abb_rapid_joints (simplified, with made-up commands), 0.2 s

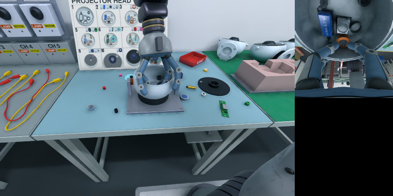R joints -20 5 110 4 90 101, 607 131 844, -42 -8 -90, 15 -99 2, 20, tips 19 -19 146, 18 17 146, -18 46 147, -18 -46 147. Torso joints 95. Base. Head -4 43. Camera 317 184 1071, 73 -5 -68, -7 -100 0
MoveAbsJ [-20.2,5.2,109.8,4.1,90.2,101.2], v10, fine, tool0;
g_MoveTo 19.6;
Set_thumb [19.2,-19.1,146.3];
Set_index [18.4,16.5,146.3];
Set_middle [-18.4,45.8,146.9];
Set_ring [-18.4,-45.8,146.9];
Set_torso [94.9];
Set_base [0.0,0.0,0.0];
Set_head [-3.9,43.1];

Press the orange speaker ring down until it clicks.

MoveAbsJ [-20.0,5.4,109.9,4.5,90.1,100.6], v10, fine, tool0;
g_MoveTo 28.9;
Set_thumb [18.8,-20.0,146.7];
Set_index [18.4,26.0,148.1];
Set_middle [-18.4,46.1,146.9];
Set_ring [-18.4,-46.2,146.9];
Set_base [0.0,-0.1,0.0];
Set_head [-4.0,43.1];
